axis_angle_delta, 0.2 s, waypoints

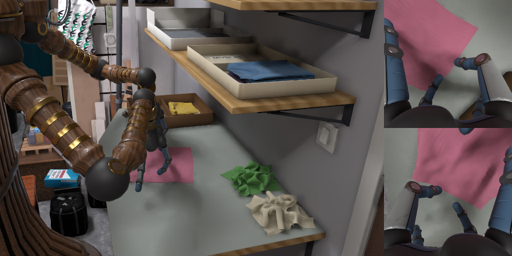R 501 -104 851, 6 0 -100, 91 -41 6, 46, tips 0 -34 177, 145 0 159, 0 32 176, -143 0 161. L 529 161 854, 4 -2 -100, -93 37 -5, 47, tips 0 34 177, 142 0 161, 0 -32 177, -144 0 159. Camera 379 -1275 1552, 21 89 -41, 98 -22 3

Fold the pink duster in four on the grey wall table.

right position: 0.6 0.5 -0.4; rotation: 0.06 1.00 0.00 2.1; gripper: 5.4; thumb: 0.0 -0.4 0.2; index: 0.2 0.0 -0.1; middle: 0.0 0.5 0.3; ring: -0.3 0.0 -0.3
left position: 1.4 -0.2 -0.4; rotation: 0.36 0.67 -0.65 1.5; gripper: 5.4; thumb: 0.0 0.3 0.1; index: 0.4 0.0 -0.4; middle: 0.0 -0.4 0.3; ring: -0.1 0.0 -0.1
